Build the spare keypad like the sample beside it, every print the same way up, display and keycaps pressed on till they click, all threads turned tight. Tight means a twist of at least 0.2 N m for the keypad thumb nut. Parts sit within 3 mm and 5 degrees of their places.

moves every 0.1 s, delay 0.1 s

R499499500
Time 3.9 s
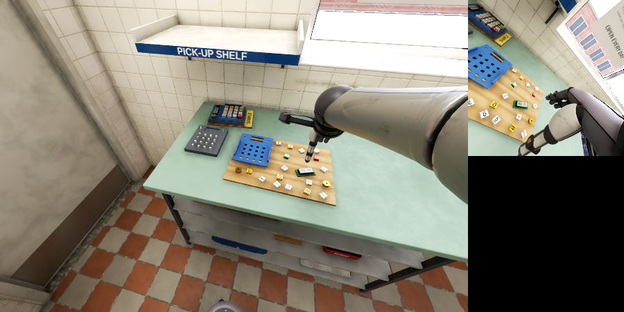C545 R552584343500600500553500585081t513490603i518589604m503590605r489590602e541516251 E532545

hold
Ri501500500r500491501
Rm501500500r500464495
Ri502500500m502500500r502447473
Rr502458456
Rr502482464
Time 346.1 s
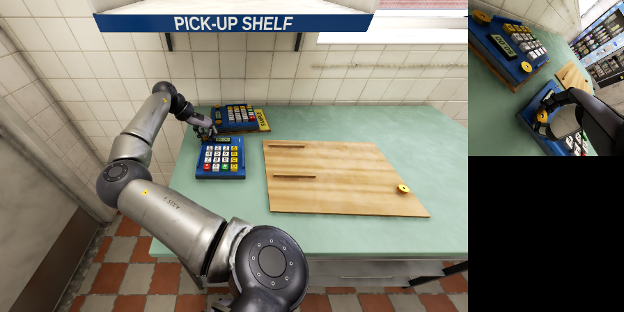C545 R472604379500600500600500504018t512524604i519555605m505554605r491536547e448568301 E433545

hold
hold
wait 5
R500498499500498500500t501507499i500496499m500497499
R500498499500495500500t500501500i500499500m500499500
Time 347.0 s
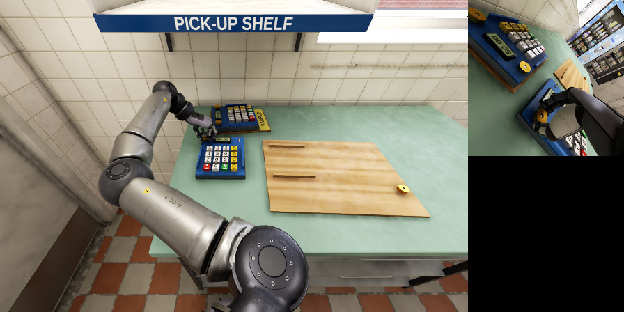C545 R472604379500600500600500503018t512524604i519555605m505554605r491536547e448568302 E433545

R500498499501489500500t500499500i500502500m500502500
R500498499501484500500t500498500i500503500m500503500
R500498499502477500500t500497500i500504500m500504500
R501499499502471500500t500495500i500505500m500506500r500499502e489498476
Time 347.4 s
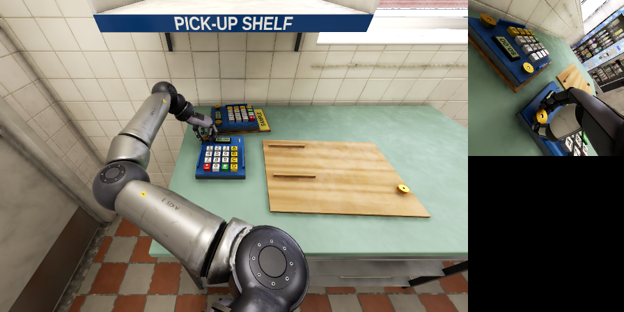C545 R472603379500600501599500514023t512522604i519558605m504557605r491536547e447568299 E433545

R501499498502463501500i500503500r500499504
R501499498502457501500m501503500r500499506
R501499498503451501500e493479471
R501498498503446501500r500499504
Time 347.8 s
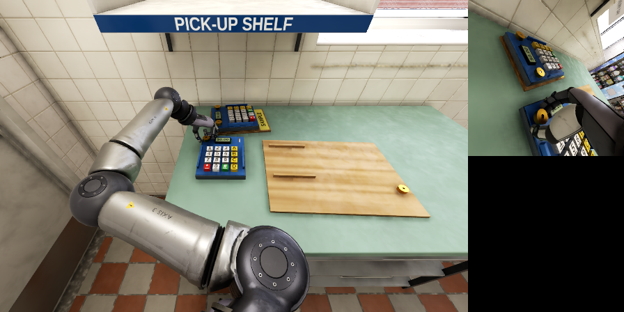C545 R472604379498600502586501551032t512517604i519561605m505562605r491534552e444566291 E433545

R502498499503443501500e505457482
R502498499502442501500r500500502
R502498499502442500500
R502499499502442500500e533439514
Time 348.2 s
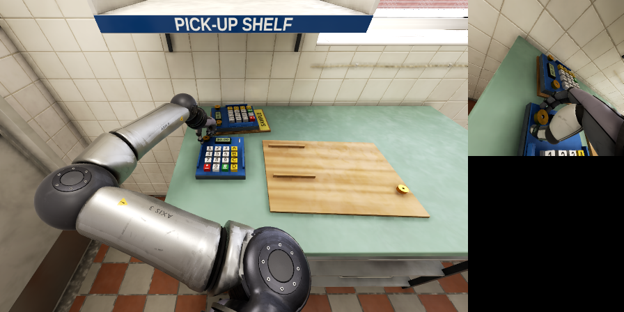C545 R472604379493600501535501594032t512517604i519561605m505562605r491534555e446549286 E433545

R501499499502441500500
R501499499501441500500e540458530
R500498500501440500500
R500498500501440500500e539479537
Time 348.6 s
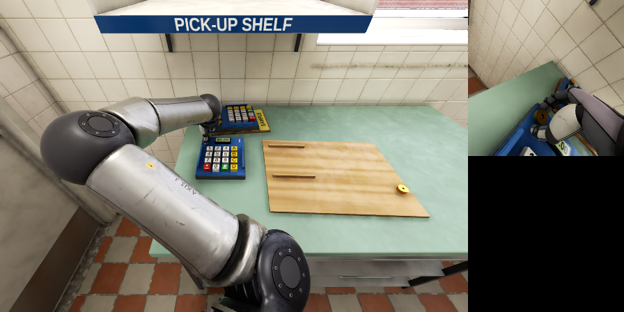C545 R472604379493600498482501598032t512517604i519561605m505562605r491534555e455537291 E433545

R499498500502440500500
R500499499502440499500
R500499499502441499500e535499537
R500499499502441499500
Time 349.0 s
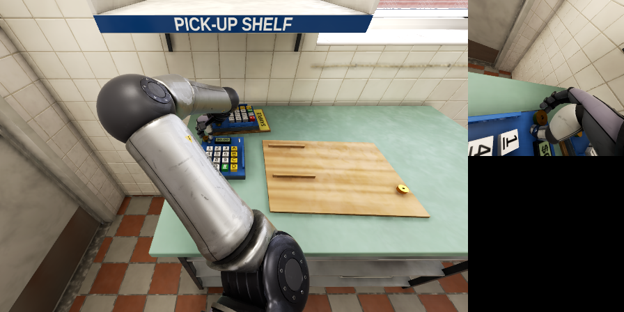C545 R472604379497600495422501562032t512517604i519561605m505562605r491534555e470531305 E433545

R500499499503442500500e528510535
R500499499503443500500
R501499498503446500500
R501499499503451500500
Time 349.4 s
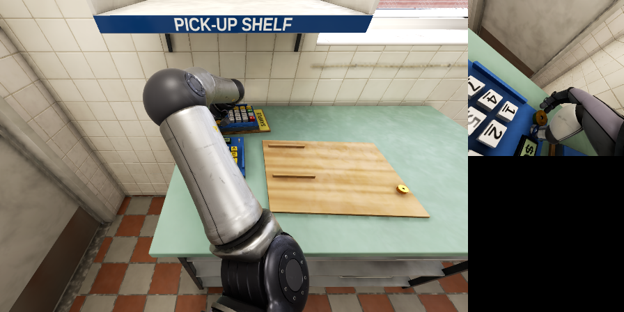C545 R471604379499600497401500513032t512517604i519561605m505562605r491534555e476533313 E433545

R501499499503457500500e514517521
R501499499502464500500
R500499499502471500500
R500499498501477501500
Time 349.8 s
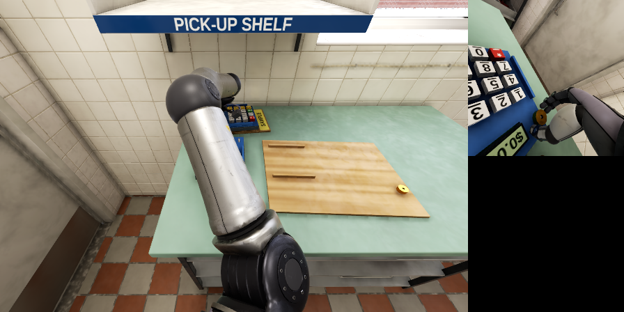C545 R472604379501600499405500468032t512517604i519561605m505562605r491534555e481537320 E433545

hold
R500499499500492500500
R500499499500497500500
hold
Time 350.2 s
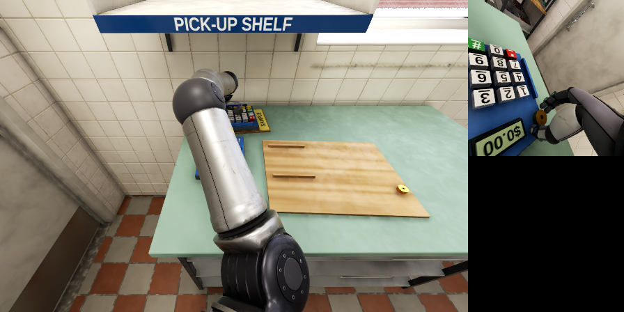C545 R472604379500600500412500453032t512517604i519561605m505562605r491534555e482540322 E433545

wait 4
R500500499
hold
hold
R500500499500502500500t500505500i500495500m500495500
R500499499500505500500
R500499499500509500500i500495500m500495500
